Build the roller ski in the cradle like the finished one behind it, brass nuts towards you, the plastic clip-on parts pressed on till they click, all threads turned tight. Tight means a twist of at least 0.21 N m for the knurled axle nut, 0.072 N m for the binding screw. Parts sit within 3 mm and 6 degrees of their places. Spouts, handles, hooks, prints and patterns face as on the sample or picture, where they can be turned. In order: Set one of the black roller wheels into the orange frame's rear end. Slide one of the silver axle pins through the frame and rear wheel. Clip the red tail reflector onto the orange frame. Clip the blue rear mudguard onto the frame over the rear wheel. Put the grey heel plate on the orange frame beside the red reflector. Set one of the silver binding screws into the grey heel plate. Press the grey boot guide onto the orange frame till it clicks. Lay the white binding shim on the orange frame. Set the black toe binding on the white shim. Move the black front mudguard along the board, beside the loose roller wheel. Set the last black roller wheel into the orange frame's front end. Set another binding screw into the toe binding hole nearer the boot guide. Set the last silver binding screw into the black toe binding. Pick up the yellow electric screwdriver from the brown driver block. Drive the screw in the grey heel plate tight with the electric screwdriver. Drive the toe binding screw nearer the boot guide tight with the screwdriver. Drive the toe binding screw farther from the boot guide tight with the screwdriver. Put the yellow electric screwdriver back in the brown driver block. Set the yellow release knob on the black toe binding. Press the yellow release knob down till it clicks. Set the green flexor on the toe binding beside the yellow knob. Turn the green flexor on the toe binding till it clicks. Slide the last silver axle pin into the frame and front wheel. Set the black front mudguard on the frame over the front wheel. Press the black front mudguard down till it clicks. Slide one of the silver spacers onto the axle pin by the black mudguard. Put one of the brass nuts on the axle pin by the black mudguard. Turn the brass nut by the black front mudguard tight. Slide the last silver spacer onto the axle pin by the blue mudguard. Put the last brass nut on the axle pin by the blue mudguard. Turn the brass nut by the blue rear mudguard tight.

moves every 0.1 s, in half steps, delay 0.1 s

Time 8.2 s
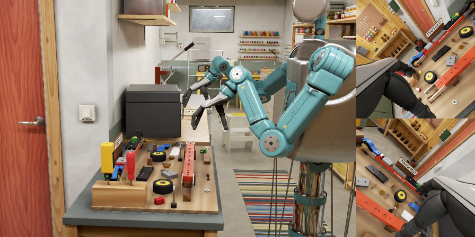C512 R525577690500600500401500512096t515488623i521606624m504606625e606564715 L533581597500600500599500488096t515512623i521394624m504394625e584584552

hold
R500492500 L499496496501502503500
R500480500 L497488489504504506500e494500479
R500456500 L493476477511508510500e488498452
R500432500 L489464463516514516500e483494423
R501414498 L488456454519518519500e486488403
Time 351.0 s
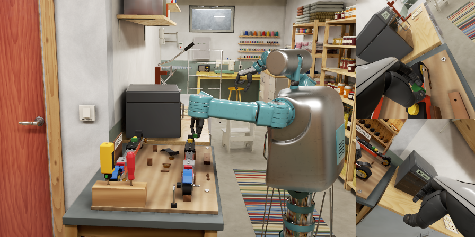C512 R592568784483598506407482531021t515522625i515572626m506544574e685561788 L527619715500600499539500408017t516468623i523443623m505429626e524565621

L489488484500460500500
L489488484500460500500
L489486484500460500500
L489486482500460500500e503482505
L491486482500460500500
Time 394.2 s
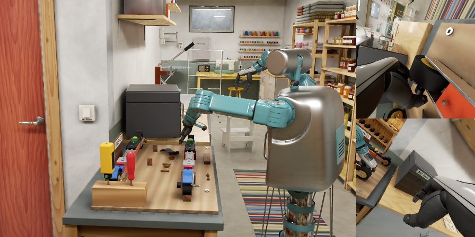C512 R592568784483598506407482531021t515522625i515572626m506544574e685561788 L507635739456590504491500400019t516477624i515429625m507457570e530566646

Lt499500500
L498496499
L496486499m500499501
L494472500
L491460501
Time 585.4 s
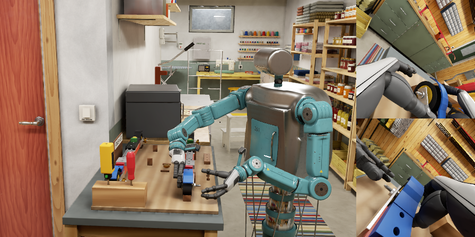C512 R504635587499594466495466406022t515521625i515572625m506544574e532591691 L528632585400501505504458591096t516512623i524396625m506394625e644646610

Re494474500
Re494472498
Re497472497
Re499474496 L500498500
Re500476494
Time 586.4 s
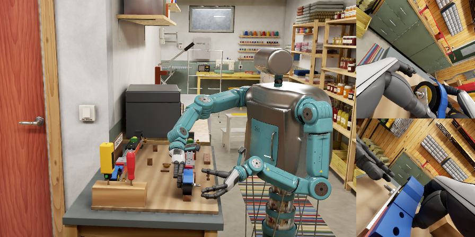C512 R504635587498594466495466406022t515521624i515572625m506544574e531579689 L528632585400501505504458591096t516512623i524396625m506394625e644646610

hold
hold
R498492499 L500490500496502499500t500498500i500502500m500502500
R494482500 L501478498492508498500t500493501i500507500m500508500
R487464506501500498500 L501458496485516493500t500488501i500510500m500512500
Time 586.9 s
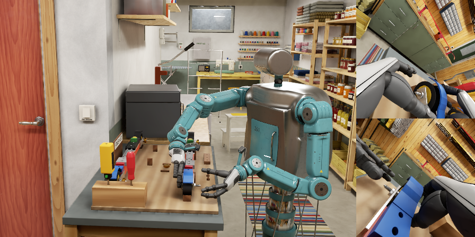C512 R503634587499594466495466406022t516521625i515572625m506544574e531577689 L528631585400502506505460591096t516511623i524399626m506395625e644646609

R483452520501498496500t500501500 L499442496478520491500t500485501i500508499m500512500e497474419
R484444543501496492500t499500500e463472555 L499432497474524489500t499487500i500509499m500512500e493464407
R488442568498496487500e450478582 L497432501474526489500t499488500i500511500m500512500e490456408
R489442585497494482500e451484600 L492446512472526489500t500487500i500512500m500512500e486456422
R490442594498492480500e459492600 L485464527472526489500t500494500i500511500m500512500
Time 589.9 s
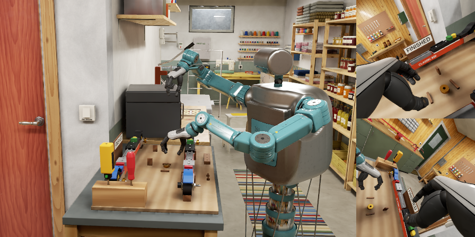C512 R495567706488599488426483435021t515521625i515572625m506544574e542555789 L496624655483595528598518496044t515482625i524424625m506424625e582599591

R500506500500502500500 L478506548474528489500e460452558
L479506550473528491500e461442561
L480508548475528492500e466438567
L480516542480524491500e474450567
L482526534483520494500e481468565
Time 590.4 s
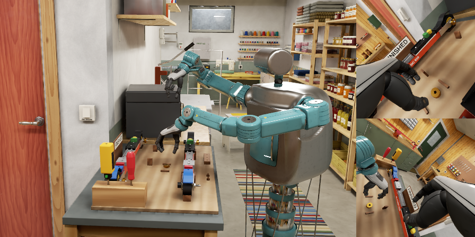C512 R495568706487599489425483436021t515521625i515572625m506544574e542555789 L491626667497600507595505469044t515482625i524424625m506424625e571585607

L489540522489512496500e491490546
L495544509494506498500e498506525
L499538502
L500524500
hold
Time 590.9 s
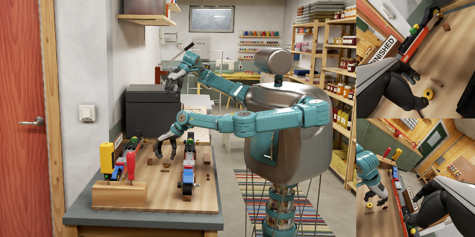C512 R495568706487599489425483436021t515521625i515572625m506544574e542555789 L489635671500600500592500461044t515482625i524424625m506424625e569583617

hold
L500500500
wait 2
L500506500
L502512501
L502522501
L502528501
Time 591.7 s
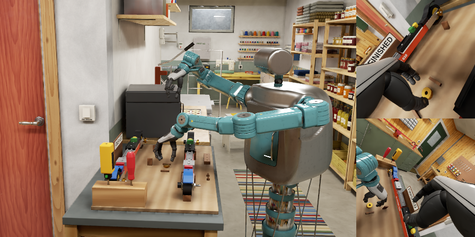C512 R495568706487599489425483436021t515521625i515572625m506544574e542555789 L489637671500600500592500461044t515482625i524424625m506424625e569584617

L500532500
L500530500
L500522500
L500514500
L500506500
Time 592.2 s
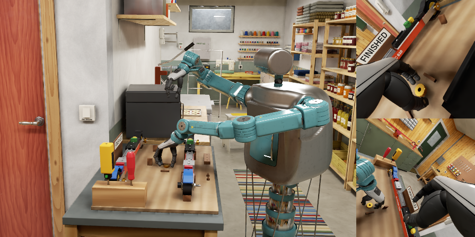C512 R495568706487599489425483436021t515521625i515572625m506544574e542555789 L489644671500600500592500461044t515482625i524424625m506424625e570588618

hold
hold
L500500500t500497500i500503500m500503500
Lt500495500i500505500m500505500
Lt500495500i500505500m500505500
Lt500495500i500505500m500505500
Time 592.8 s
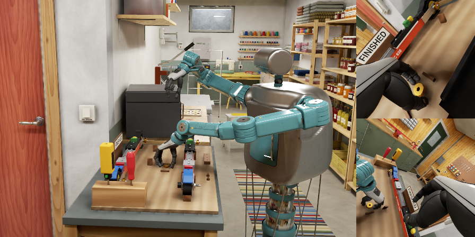C512 R495568706487599489425483436021t515521625i515572625m506544574e542555789 L489645671500600500592500461040t515481625i524426625m506426625e570589619

Lt500495500i500505500m500505500
Lt500495500i500505500m500505500
Lt500495500i500505500m500505500
Lt500495500i500505500m500505500
Lt500494500i500505500m500505500
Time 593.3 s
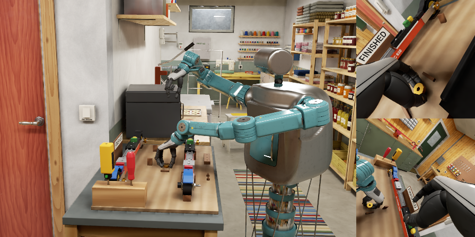C512 R495568706487599489425483436021t515521625i515572625m506544574e542555789 L489645671500600500592500461027t515475625i524433625m506434625e570589619

Lt500499500i500503500m500505500
Lt500495498m500501499
Lt501490497i499503499m500503498
Lt501484496i499506498m500505497
Lt501485496
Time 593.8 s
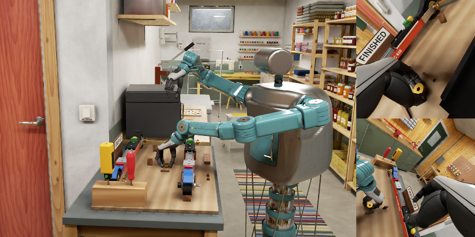C512 R495568706487599489425483436021t515521625i515572625m506544574e542555789 L489645671500600500592500461022t515473625i524436626m506436625e570589619

Li499507498m500506498
hold
hold
L500492500
L500480500
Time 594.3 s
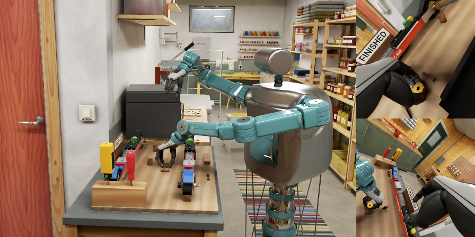C512 R495568706487599489425483436021t515521625i515572625m506544574e542555789 L489645671500600500592500461021t515472624i524436626m506436625e570589619

L500462500502496501500
L501448498506492502500
L501440496511486504500
L501438496520480504500e502476461
L506446489523474506500
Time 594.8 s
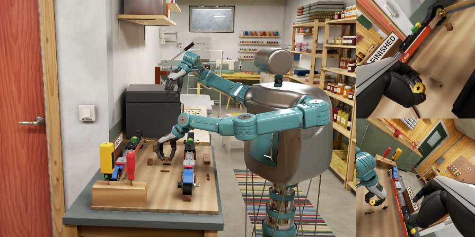C512 R495568706487599489425483436021t515521625i515572625m506544574e542555789 L489635671498600505594503466021t515472624i524436626m506436625e569585614

L511456480525472506500
L521470467527472507500
L530482453527472507500
L535492446526472504500
L535494446526472504500
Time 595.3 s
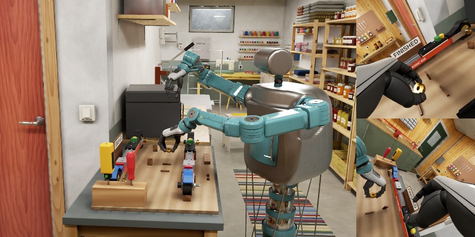C512 R495568706487599489425483436021t515521625i515572625m506544574e542555789 L493624665488596526599514492021t515472624i524436626m506436625e574585598

L536496447525472506500e545530433
L537496445525472506500
L535496444528472505500
L535496446528472505500
L536496447525470506500
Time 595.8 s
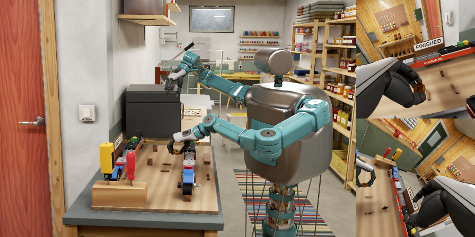C512 R495568706487599489425483436021t515521625i515572625m506544574e542555789 L502623651474587543596518522021t515472624i524436626m506436625e586594581

L536496447525470506500
L536496447525472506500e555528466
L536496447525472506500
L536496447525472506500
L536496449525472506500
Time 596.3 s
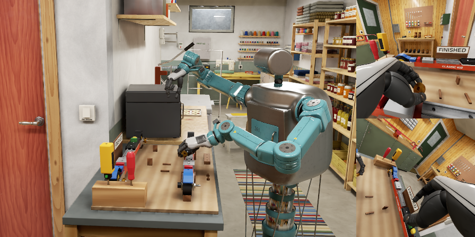C512 R495568706487599489425483436021t515521625i515572625m506544574e542555789 L511621637457573553585515550021t515472624i524436626m506436625e602603571

L536496447525472506500
L536496447527474507500
L537496445527474507500e563516481
L537496445527474507500e563512483
L537496445527474507500e564510485
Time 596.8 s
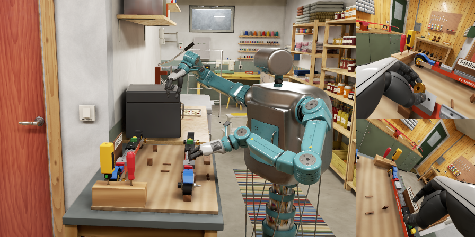C512 R495568706487599489425483436021t515521625i515572625m506544574e542555789 L520619623439556556569504572021t515472624i524436626m506436625e618610565

L538496447527474507500e563510489
L538496447527474509500e562508491
L538496447527474509500e562504491
L536496447529474507500e559500492
L536496447529474507500e557498493
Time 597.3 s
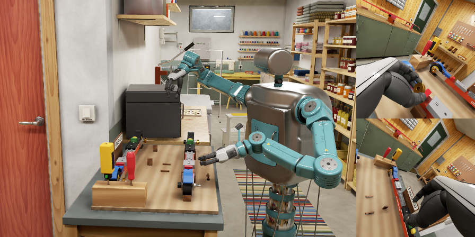C512 R495568706488599489425483436021t515521625i515572625m506544574e542555789 L529617608423538551551488585021t515472624i524436626m506436625e635612562

L538496447527474507500t502487497i499508497e555500499
L538496447527474509500e556510510
L536496449527474509500e557522519
L536496449527474509500e553528526
L532500454529474507500e546538534
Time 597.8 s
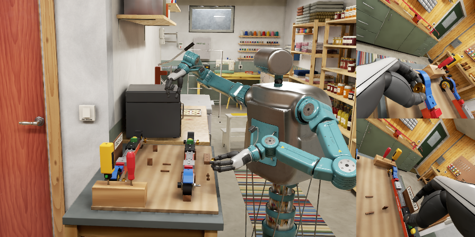C512 R495568706487599489425483436021t515521625i515572625m506544574e542555789 L539615594410520539531469590021t515472624i524436625m506437625e650614563

L527510463529474507500e537550548
R500500500 L518524477527472507500e524570569
L510538489527472509500e511584590
L504546499527474509500e502584602
L501546503525476506500e498572602
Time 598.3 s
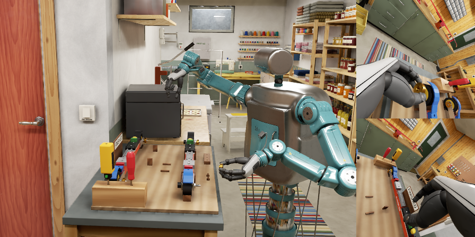C512 R495568706487599489425483436021t515521625i515572625m506544574e542555790 L545619585402506519513448584021t515472624i524436625m506437625e659628578

L499534504520482504500e496550583
L499522502511488504500e496530556
L499512502
L500504500502498501500
hold
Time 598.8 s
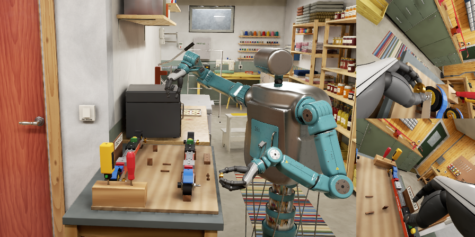C512 R495568706487599489425483436021t515521625i515572625m506544574e542555789 L545627584400500506504436577021t515472624i524436625m506437625e659640596

hold
hold
Re507492504
Re510484503
Re511482504
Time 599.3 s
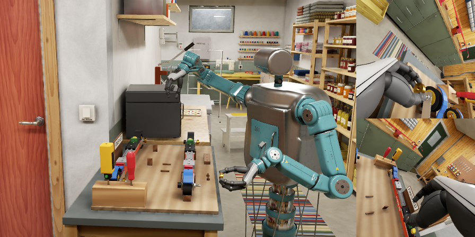C512 R495568706488599489425483436021t515521625i515572625m506544574e543555790 L545627584400500505504436576021t515472624i524436625m506437625e659640596

Re513480504
Re514478502
Re516476503
Re516476503
Re516474501
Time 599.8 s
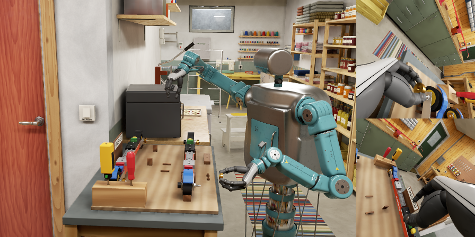C512 R495568706487599489425483436021t515521625i515572625m506544574e546549791 L545627584400500505504436576021t515472624i524436625m506437625e659640596

hold
Re508488501
hold
hold
hold
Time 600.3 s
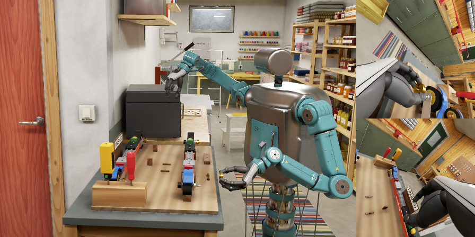C512 R495568706487599489425483436021t515521625i515572625m506544574e549545791 L545627584400500505504436576021t515472624i524436625m506437625e658640596

hold
R501508485501496498500
R500516466501492496500e480496483
R501528439500484494500e463496467
R501538418501476492500e449498452
R502544404501472490500e440498438
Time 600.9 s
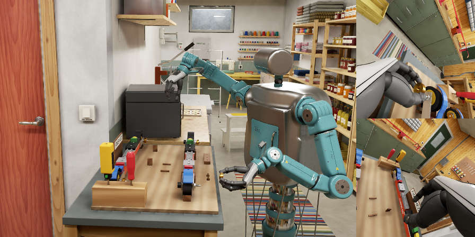C512 R495571700491599489429485431021t515521625i515572625m506544574e545544787 L545627584400500505504436576021t515472624i524436625m506437625e658640596

R502548398500470487500
R503548396498470487500 L500500500
R502548398500470487500
R502548398499472489500
R502546398499472489500
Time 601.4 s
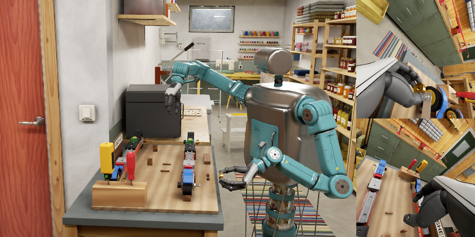C512 R496584673505599489448493415021t515521625i515572625m506544574e530543768 L545627585400500505504436576021t515472624i524436625m506437625e659640596

R502546398499472489500e460518403
R501546399499474491500e465526400
R503544406495478496500e474528412
R505540413493484502500
R505538420490490505500
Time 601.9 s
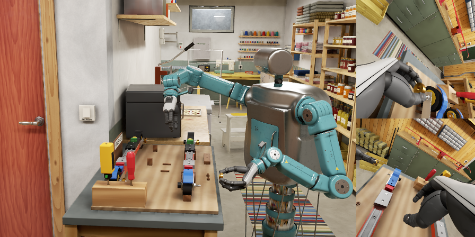C512 R498596647516598491470496405021t515521625i515572625m506544574e520548742 L545627584400500505504436576021t515472624i524436625m506437625e658640596

R504536423489492507500
R503536425489492509500 Lt503486496m499507497
R503536425488492511500
R506534424488494511500e501526439
R504534423489494509500e505528439
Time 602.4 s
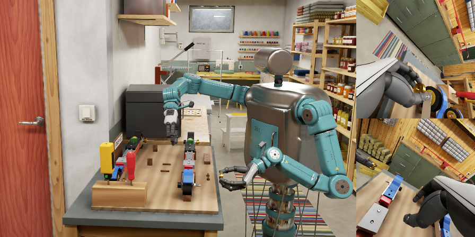C512 R499605626511598484479486403021t515521625i515572625m506544574e518557726 L545627584400500505504436576020t516472624i524436625m506437625e658640596

R503536425489494509500e507536439
R503536425489494509500e510540436
R505536426488494511500 Lt501487497m500505498
R506536424488492511500
R503536425489492509500
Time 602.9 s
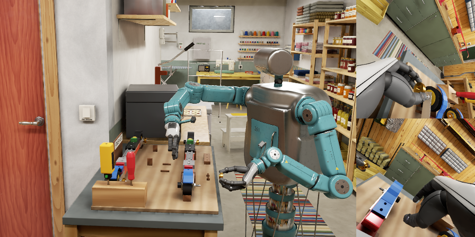C512 R499615605504597474486475404021t515521625i515572625m506544574e520566709 L545627584400500505504436576020t517472624i524436625m506438625e658640596

R503536427491494510500
R503538440491496508500
R504536457494496506500
R501530477 Lt500486496
R501520492
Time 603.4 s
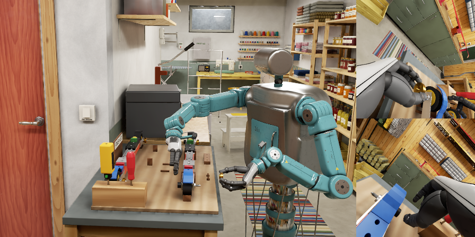C512 R500624588499594467494467406021t515521625i515572625m506544574e529580692 L545627584400500505504436576020t517472625i524436625m506438625e658640596

R499510497497500501500
hold
R500500500
hold
hold
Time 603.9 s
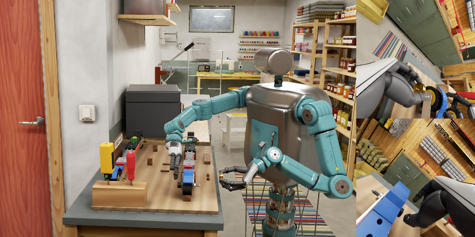C512 R500627587498594466495466406021t515521625i515572625m506544574e531582690 L545627584400500505504436576020t516472624i524436625m506437625e658640596

R504504501
R508510501
R513518500
R515524501
R513526500
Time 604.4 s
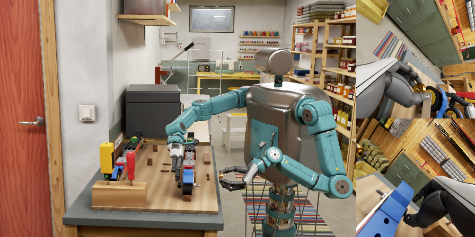C512 R502630587498594466495466406021t515521625i515572625m506544574e530583691 L545627584400500505504436576020t516472624i524436625m506437625e658640596

R506524500
R504520501
R502514501
R500506500
hold
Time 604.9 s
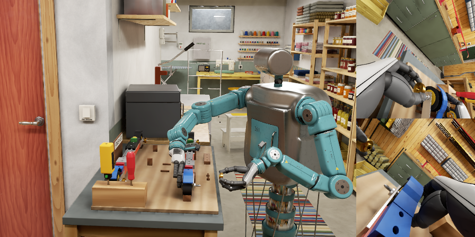C512 R504635587498594466495466406021t515521625i515572625m506544574e530586692 L545627584400500505504436576020t516472624i524436625m506437625e658640596

hold
Rt500503500i500499501
Rt500506500i500497501 Lt500487496m501505498
Ri500496500
Rt500505500i499494500
Rt501505500i500494500
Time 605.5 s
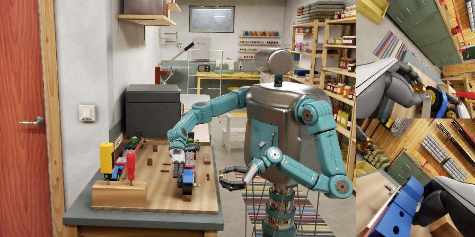C512 R504635587498594466495466406015t515526625i515569626m507544574e531586691 L545627584400500505504436576020t515472624i524436625m507437625e658640596

Rt500505500i500495500
Rt500505500i500493500
Rt500505500i500495500
Rt501506498i501493498
Rt501512496i502487495m500500497
